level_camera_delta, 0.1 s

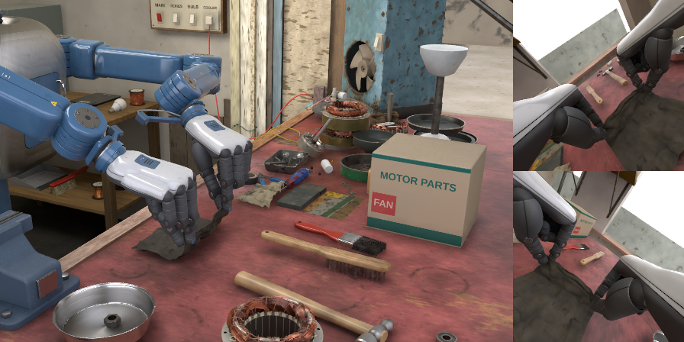R -136 515 1056, 26 97 1, 94 -25 -22, 0, tips 19 56 177, 23 74 179, 9 64 89, -14 61 79, -31 59 72. L -67 512 1210, 14 97 -21, -72 25 65, 0, tips 21 -57 177, 23 -76 179, 9 -64 89, -15 -61 79, -31 -60 72. Camera 1452, 0 34 94, 100 0 0

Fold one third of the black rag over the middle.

R493503501495500488500t504522492i504477491m500500500r500500500l501500501 L492503502496501489501t502478492i504523491m500500500r500500500l501500500
